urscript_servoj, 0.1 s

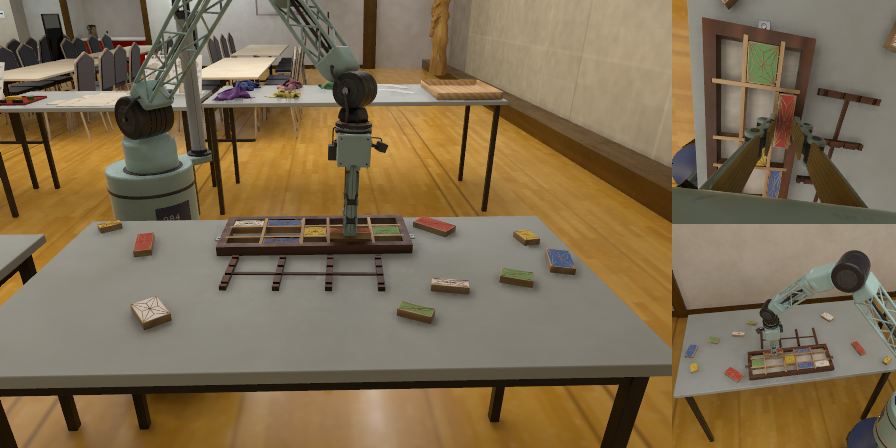R joints -12 41 97 -7 42 -29, 830 145 69, 3 -7 -100, 72 -69 7, 31. Torso joints 12. Base. Camera 1622 -699 585, -65 65 -41, 71 71 0
servoj([-0.2112, 0.7101, 1.6922, -0.1153, 0.7278, -0.5070])
rq_move(210)
set_torso([0.012])
set_base([0.000, 0.000, 0.0000])

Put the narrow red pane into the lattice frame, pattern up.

servoj([-0.2105, 0.7128, 1.6934, -0.1164, 0.7242, -0.5066])
rq_move(224)
set_base([0.000, 0.000, 0.0003])
